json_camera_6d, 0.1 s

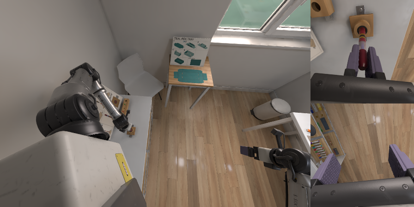R 482 237 504, 1 26 97, 99 15 -5, 94. L -216 189 807, 0 43 90, 93 32 -16, 15. Base. Head 60 65. Camera 955, 0 -42 -91
{"right": {"position": [0.482, 0.237, 0.504], "rotation": [0.157, -0.955, 0.253, 0.988, 0.150, -0.047], "gripper": 0.094}, "left": {"position": [-0.216, 0.189, 0.807], "rotation": [0.360, -0.844, 0.397, 0.933, 0.323, -0.158], "gripper": 0.015}, "base": [0.000, 0.000, 0.000], "head": [1.046, 1.136]}

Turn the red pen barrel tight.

{"right": {"position": [0.482, 0.237, 0.505], "rotation": [0.157, -0.955, 0.252, 0.988, 0.150, -0.046], "gripper": 0.094}, "left": {"position": [-0.216, 0.188, 0.807], "rotation": [0.756, -0.592, 0.280, 0.655, 0.683, -0.324], "gripper": 0.009}, "base": [0.000, 0.000, 0.000], "head": [1.046, 1.136]}
